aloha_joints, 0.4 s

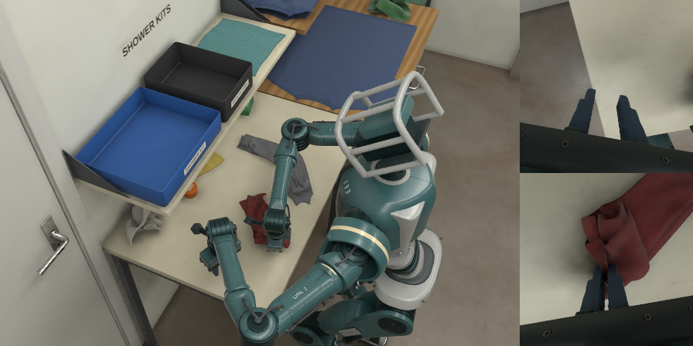R joints 84 -12 -102 91 -97 97 87, 308 84 801, 9 -29 -95, 30 -91 30, 6. L joints 99 70 -100 120 -90 83 -155, 398 289 890, 8 -3 -100, -42 -91 0, 30. Torso joints 319. Base. Camera -55 982 2255, 28 -59 -76, -91 -41 -1
[1.732, 1.217, -1.745, 2.098, -1.570, 1.450, -2.702, 0.28, 1.465, -0.213, -1.788, 1.594, -1.689, 1.688, 1.513, 0.06, 0.319, 0.000, 0.000, 0.000]

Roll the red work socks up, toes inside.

[1.733, 1.217, -1.745, 2.098, -1.570, 1.451, -2.702, 0.28, 1.464, -0.153, -1.758, 1.653, -1.696, 1.643, 1.500, 0.00, 0.319, 0.000, 0.000, 0.000]
